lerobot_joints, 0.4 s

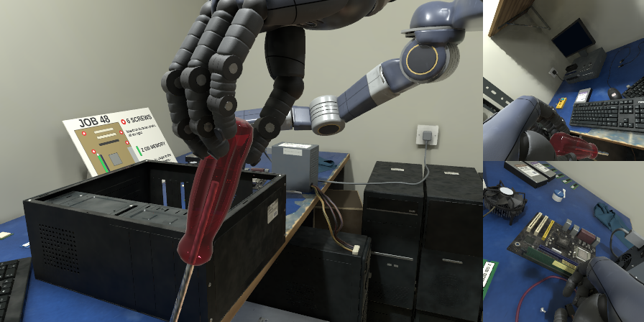R joints 34 63 -64 39 16 -87 111, 604 -472 51, 13 -4 -99, -25 -97 0, 8, tips 18 31 106, 18 63 108, 7 43 74, -10 40 66, -22 39 60. L joints 90 75 -51 116 54 -91 35, 424 461 361, 23 15 -96, -85 -45 -28, 23, tips 14 -29 124, 19 -67 124, 4 -67 125, -13 -62 121, -28 -65 109. Torso joints 664. Base. Camera 376 723 411, 14 -96 -24, -99 -14 -2
{"right_j1.pos": 33.8, "right_j2.pos": 62.7, "right_j3.pos": -64.4, "right_j4.pos": 38.6, "right_j5.pos": 16.1, "right_j6.pos": -87.3, "right_j7.pos": 110.9, "right_grip.pos": 8, "right_thumb_x.pos": 17.9, "right_thumb_y.pos": 30.6, "right_thumb_z.pos": 106.4, "right_index_x.pos": 17.9, "right_index_y.pos": 63.3, "right_index_z.pos": 108.2, "right_middle_x.pos": 6.6, "right_middle_y.pos": 43.1, "right_middle_z.pos": 73.5, "right_ring_x.pos": -10.2, "right_ring_y.pos": 40.1, "right_ring_z.pos": 65.6, "right_little_x.pos": -21.7, "right_little_y.pos": 38.9, "right_little_z.pos": 59.7, "left_j1.pos": 89.6, "left_j2.pos": 75.0, "left_j3.pos": -51.5, "left_j4.pos": 116.5, "left_j5.pos": 53.5, "left_j6.pos": -91.1, "left_j7.pos": 34.8, "left_grip.pos": 24, "left_thumb_x.pos": 13.7, "left_thumb_y.pos": -28.7, "left_thumb_z.pos": 124.0, "left_index_x.pos": 19.4, "left_index_y.pos": -66.6, "left_index_z.pos": 124.3, "left_middle_x.pos": 3.7, "left_middle_y.pos": -67.4, "left_middle_z.pos": 125.3, "left_ring_x.pos": -12.9, "left_ring_y.pos": -62.2, "left_ring_z.pos": 121.4, "left_little_x.pos": -27.9, "left_little_y.pos": -65.0, "left_little_z.pos": 108.9, "t1.pos": 663.9, "forward.pos": 0.0, "left.pos": 0.0, "turn_left.pos": 0.0}

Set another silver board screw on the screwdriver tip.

{"right_j1.pos": 31.6, "right_j2.pos": 62.4, "right_j3.pos": -63.8, "right_j4.pos": 33.9, "right_j5.pos": 15.9, "right_j6.pos": -84.6, "right_j7.pos": 111.8, "right_grip.pos": 8, "right_thumb_x.pos": 18.0, "right_thumb_y.pos": 30.5, "right_thumb_z.pos": 106.4, "right_index_x.pos": 17.0, "right_index_y.pos": 63.5, "right_index_z.pos": 108.1, "right_middle_x.pos": 5.8, "right_middle_y.pos": 43.1, "right_middle_z.pos": 73.4, "right_ring_x.pos": -10.3, "right_ring_y.pos": 39.9, "right_ring_z.pos": 65.1, "right_little_x.pos": -21.3, "right_little_y.pos": 38.8, "right_little_z.pos": 59.3, "left_j1.pos": 89.6, "left_j2.pos": 75.0, "left_j3.pos": -51.5, "left_j4.pos": 116.4, "left_j5.pos": 53.5, "left_j6.pos": -91.1, "left_j7.pos": 34.8, "left_grip.pos": 8, "left_thumb_x.pos": 18.6, "left_thumb_y.pos": -67.1, "left_thumb_z.pos": 106.3, "left_index_x.pos": 19.7, "left_index_y.pos": -43.6, "left_index_z.pos": 115.5, "left_middle_x.pos": 4.7, "left_middle_y.pos": -52.4, "left_middle_z.pos": 118.8, "left_ring_x.pos": -12.9, "left_ring_y.pos": -62.6, "left_ring_z.pos": 121.4, "left_little_x.pos": -27.8, "left_little_y.pos": -65.6, "left_little_z.pos": 108.9, "t1.pos": 663.9, "forward.pos": 0.0, "left.pos": 0.0, "turn_left.pos": 0.0}
